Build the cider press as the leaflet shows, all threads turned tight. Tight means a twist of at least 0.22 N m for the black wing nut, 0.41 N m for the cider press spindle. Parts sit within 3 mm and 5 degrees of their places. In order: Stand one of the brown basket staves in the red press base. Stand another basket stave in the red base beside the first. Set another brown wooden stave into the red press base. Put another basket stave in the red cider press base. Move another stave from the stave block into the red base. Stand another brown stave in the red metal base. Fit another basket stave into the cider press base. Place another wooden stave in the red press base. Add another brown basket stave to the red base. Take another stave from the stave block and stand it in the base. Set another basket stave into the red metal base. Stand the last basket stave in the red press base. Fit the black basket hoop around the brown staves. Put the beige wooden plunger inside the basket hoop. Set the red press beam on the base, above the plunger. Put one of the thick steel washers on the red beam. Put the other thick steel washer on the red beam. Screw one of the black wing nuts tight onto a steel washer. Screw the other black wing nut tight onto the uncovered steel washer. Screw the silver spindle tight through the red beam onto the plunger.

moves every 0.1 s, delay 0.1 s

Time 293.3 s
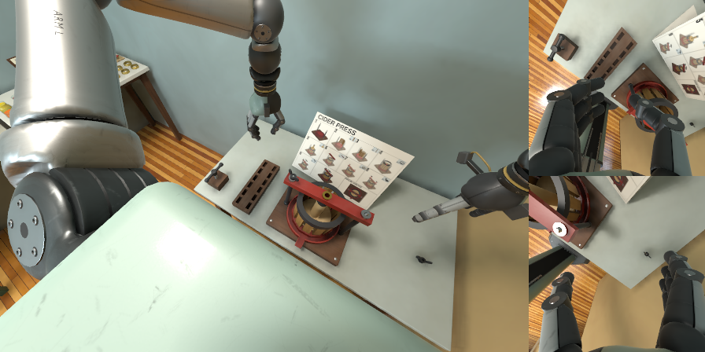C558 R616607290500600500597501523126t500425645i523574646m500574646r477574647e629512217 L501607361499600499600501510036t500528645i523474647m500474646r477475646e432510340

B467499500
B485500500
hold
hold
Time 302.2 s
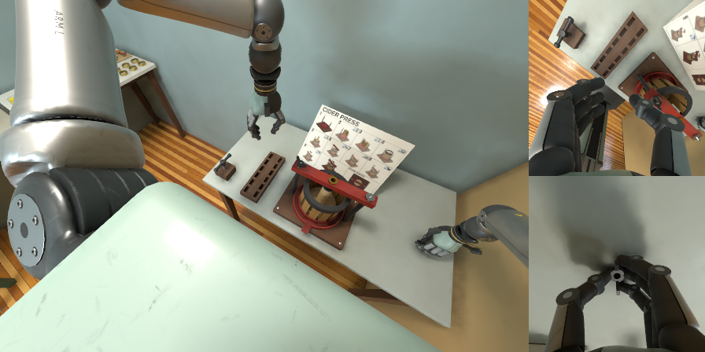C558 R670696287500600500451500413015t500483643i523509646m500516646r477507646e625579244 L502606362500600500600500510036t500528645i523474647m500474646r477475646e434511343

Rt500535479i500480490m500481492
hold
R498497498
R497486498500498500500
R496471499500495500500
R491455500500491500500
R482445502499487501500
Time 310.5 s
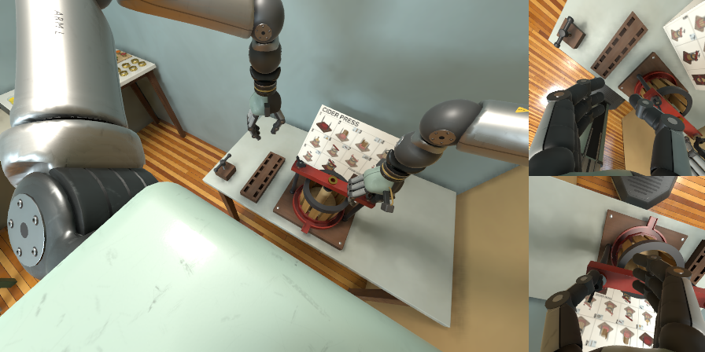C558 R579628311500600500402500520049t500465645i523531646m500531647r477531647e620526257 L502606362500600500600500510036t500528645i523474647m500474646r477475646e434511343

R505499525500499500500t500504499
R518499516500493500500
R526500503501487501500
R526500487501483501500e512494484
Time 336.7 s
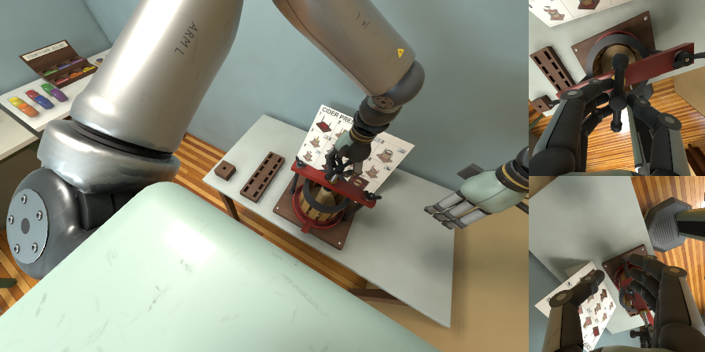C558 R617607292499600500419500442036t500473645i523526647m500526646r477526646e631514222 L561618330498600501554502416024t500523644i523488647m500481645r477489646e496503327

L497500499502499502500t500514501i500482500m500487501r500481501
L498499499502500502500t500512500i500484500m500487500r500483500
L497499499502500501500t500511500i500487500m500487500r500486500
L488499496t500511500i500488500m500487500r500487500
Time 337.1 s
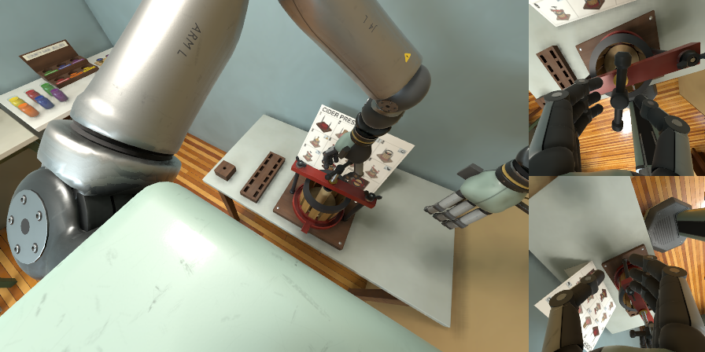C558 R617607292500600500419500441036t500473645i523526647m500526646r477526646e631513222 L561617331496600506554507416053t500537645i523469646m500466646r477470647e499503325

L477499494t500512500i500488500m500487500r500488500
L468499504t500513500i500488500m500488500r500488500e477498515
L466499517t500512500i500488500m500489500r500489500e471506523
L475500530t500508500i500492500m500493500e474515525
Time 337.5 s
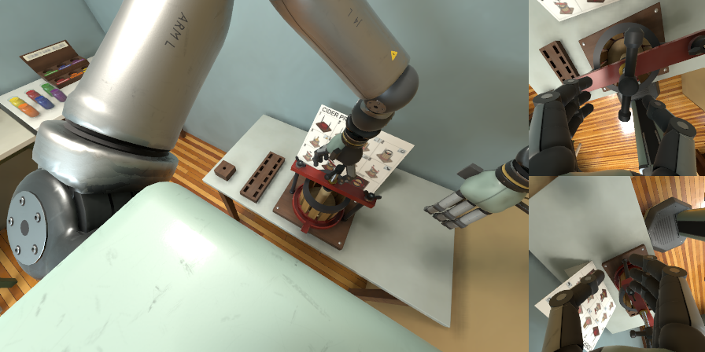C558 R617607292499600500419500442036t500473645i523526647m500526646r477526646e631514222 L553617331496600507554508417081t500550645i523455647m500451647r477455647e492501329

L487501538t500504500m500497500e484518520
L505501538m500501500e499520513
L520500533t500497500m500502500e514520505
L530500518501497500500t500497500
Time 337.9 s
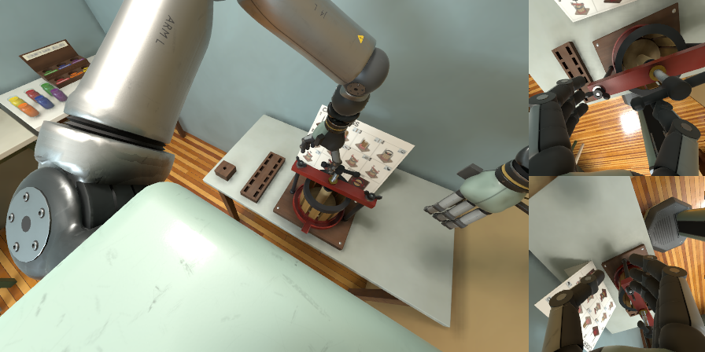C558 R617607292500600500419500442036t500473645i523526647m500526646r477526646e632514222 L548618344496600506554508416096t500559645i523447647m500445647r477448647e485508337

L533499502501493500500
L527499482501488500500
L517499467501484499500
L500500457500483499500t500504500
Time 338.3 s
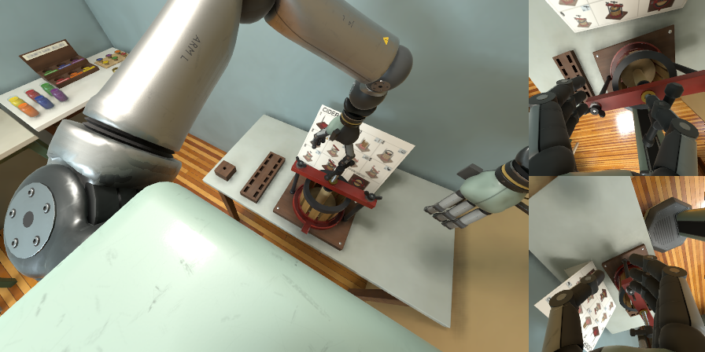C558 R617607292500600500419500442036t500473645i523526647m500526646r477526646e631514221 L559618346494600506562508422088t500553645i523447647m500447647r477448647e494512334

L485501456499482500500t500505500
L470501465499482500500t500506500
L460500477500483500500
L459500495500483500500t500502500
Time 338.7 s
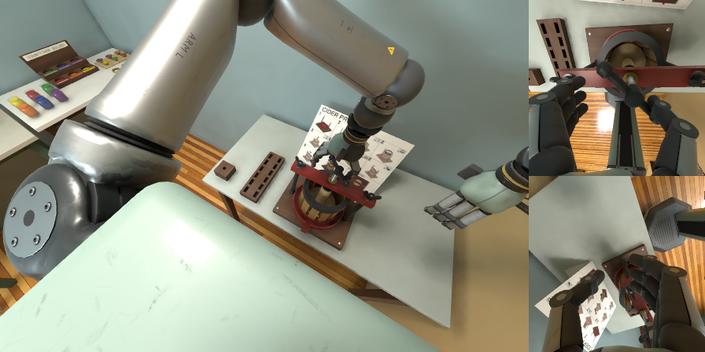C558 R617607292499600500419500442036t500473645i523526647m500526646r477526646e630514222 L554619330494600505580508441093t500557645i523447647m500447647r477448647e491513337

L463500511499482500500
L477501523499483500500t500497500
L492501529500483500500t500495500
L510500526500482500500t500494500
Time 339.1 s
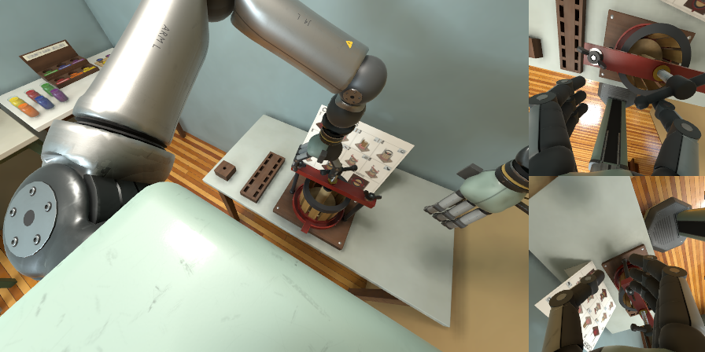C558 R617607292500600500419500442036t500473645i523526647m500526646r477526646e631514222 L540619333493600503593507463097t500562644i523447647m500447647r477448647e479514343

L524500518500482500500t500495500e523506494
L533500502500482500500t500497500e533502487
L536500486500482500500
L530500470500483500500t500502500
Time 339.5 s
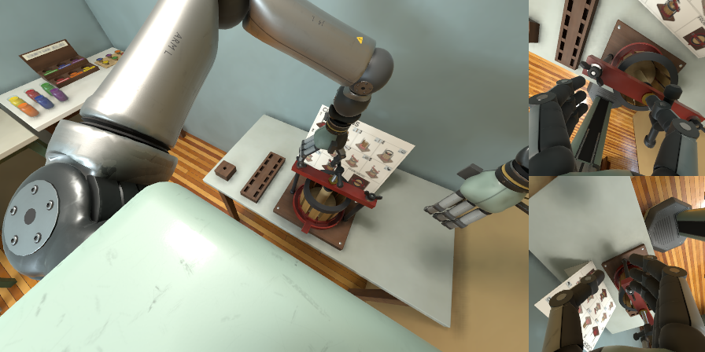C558 R617607292500600500419500442036t500473645i523526647m500526646r477526646e631514222 L548619340492600501599508489089t500553645i523447647m500447647r477448647e486516341

L519500458500483500500t500505500
L502500454500483499500t500506500
L487500455500483499500t500505500
L473500467499483500500t500503500
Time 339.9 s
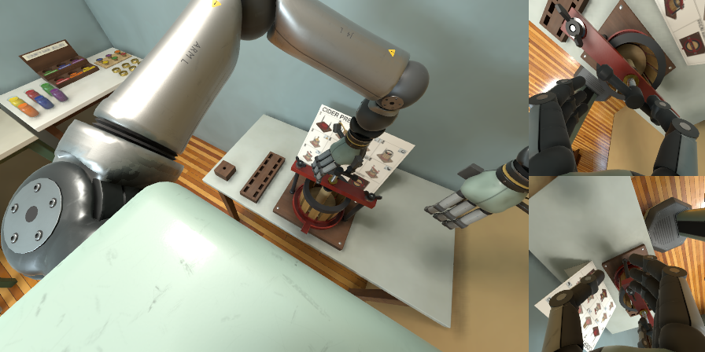C558 R617607292499600500419500442036t500473645i523526647m500526646r477526646e630513221 L556620325492600499598508516092t500556645i523447647m500447647r477448647e493519338

L466500482499483500500
L467501501499483500500e474502513
L473501515500483500500t500496501e475495509
L488501526500482500500t500495501e485492503
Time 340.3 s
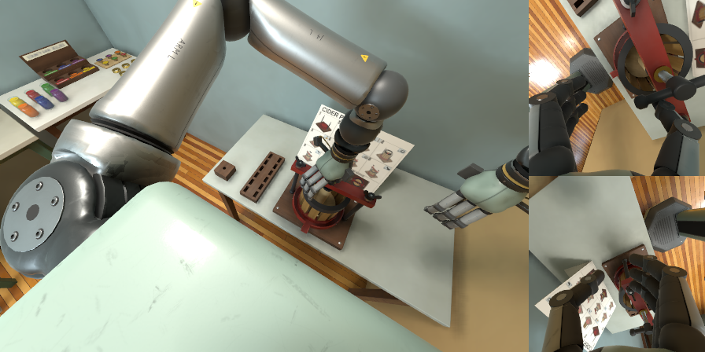C558 R617607292499600500419500442036t500473645i523526647m500526646r477526646e631513222 L544620317493600497591507540098t500562644i523447647m500447647r477448647e484520343

L504500530500482500500t500495501e497498500
L522500526500482501500e513505497
L535501517500482500500e527508492
L542501501500482500500
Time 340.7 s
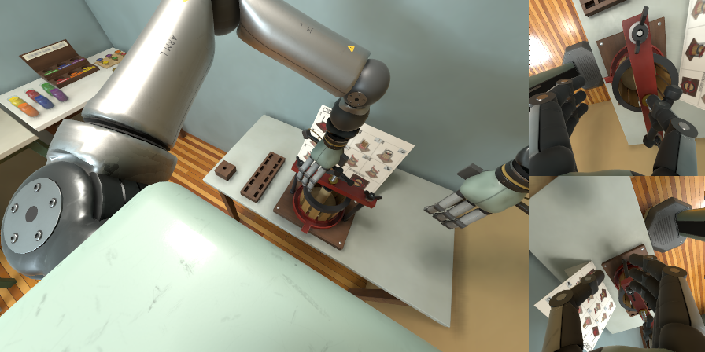C558 R617607292500600500419500442036t500473645i523526647m500526646r477526646e632514222 L546620327494600495578508562090t500554646i523447647m500447647r477448647e483519344

L541500484500482500500t500504499
L532499468500482499500
L519500459500483499500t500504499
L502500458500484499500t500502499
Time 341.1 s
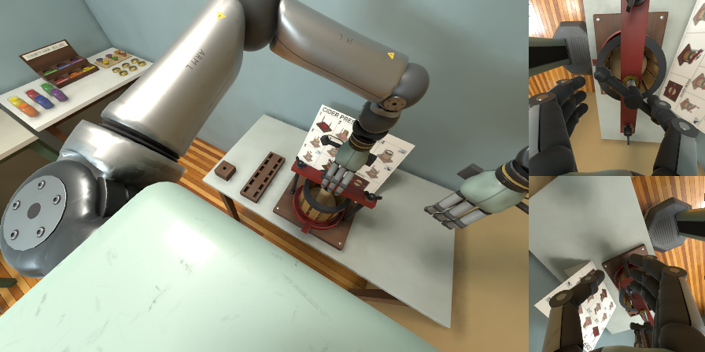C558 R617607292499600500419500442036t500473645i523526647m500526646r477526646e631513221 L561621322495600493557508582092t500557645i523447647m500447647r477448647e495523338

L487500464500484500500e498499501
L475500478499483500500e486492506
L469500493499482500500t500496501
L472500511500482500500t500495501
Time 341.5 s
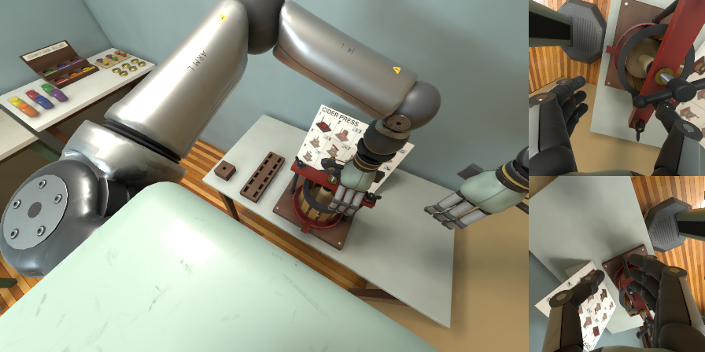C558 R617607292499600500419500442036t500473645i523526647m500526646r477526646e630513222 L558622309497600493535508593098t500562644i523447647m500447647r477448647e495523339

L480501525500482500500t500495501
L496501534500482500500
L512501537500482500500
L528501530500482501500
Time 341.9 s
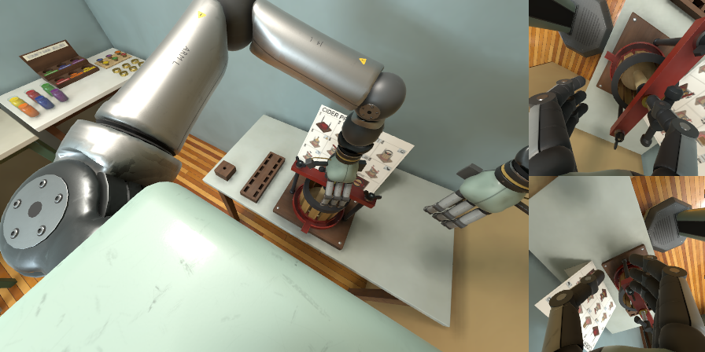C558 R617607293500600500419500442036t500473645i523526647m500526646r477526646e631514222 L553622317500600492510508599089t500554645i523447647m500447647r477448647e486525344

L540501519500482500500t500504500
L544500501500483500500t500505500
L540499486500483499500t500505500e536506480
L529500473501483499500
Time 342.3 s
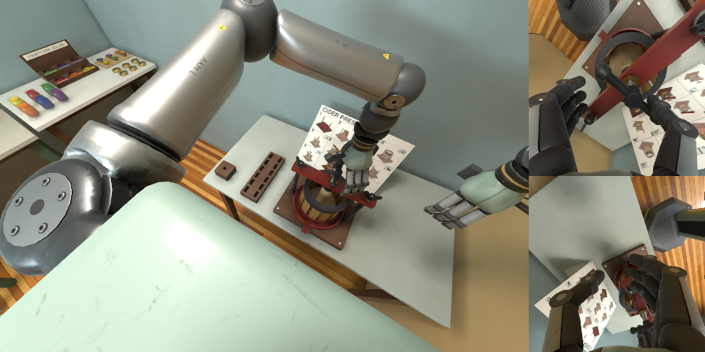C558 R617607292500600500419500442036t500473645i523526647m500526646r477526646e631514222 L568623324501600492483508598092t500557645i523447647m500447647r477448647e496528339

L514500466501483499500e517503489
L497500467500483499500e504503498
L482500475499483500500t500496500e491503507
L471500490499483500500t500495500e481501513
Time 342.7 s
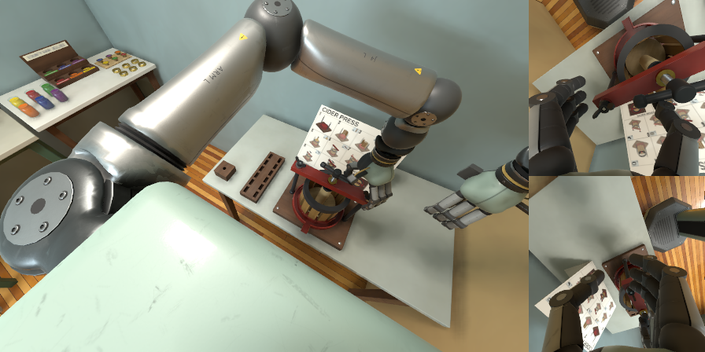C558 R617607292499600500419500442036t500473645i523526647m500526646r477526646e630514222 L575623313504600493458508590098t500562645i523447647m500447647r477448647e503529335

L467500506500483500500t500495500e474493515
L471501522500485500500e474493514
L480501533500488500500
L495501538
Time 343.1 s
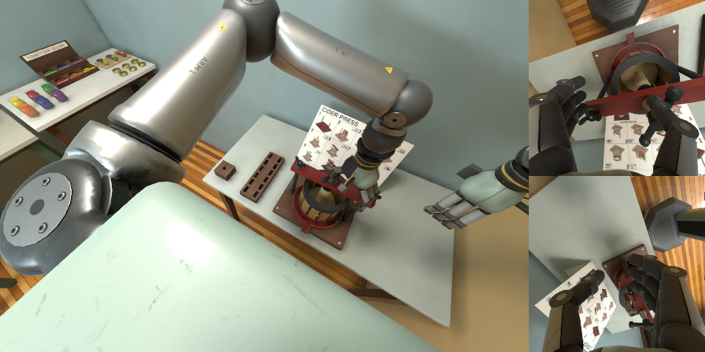C558 R617607292500600500419500441036t500473645i523526647m500526646r477526646e631514222 L565623314506600494438508578089t500554645i523447647m500447647r477448647e494528341

L509501537t500504500
L523501527t500505500
L531500514
L525499501t500503500
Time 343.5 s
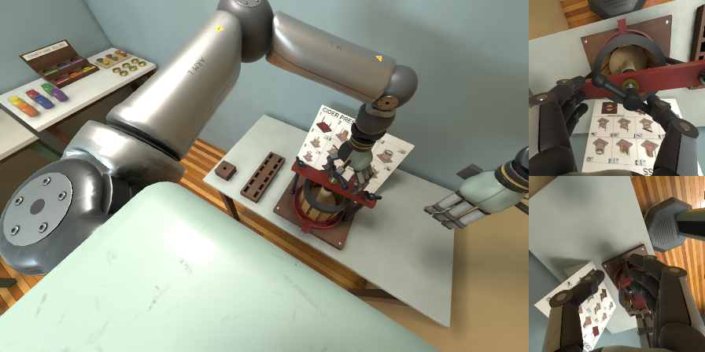C558 R617607292500600500419500442036t500473645i523526647m500526646r477526646e631514222 L568624327505600494433508574092t500556645i523447647m500447647r477448647e495529341

L514499494
hold
L498499499t500498500
L496499501t500497500
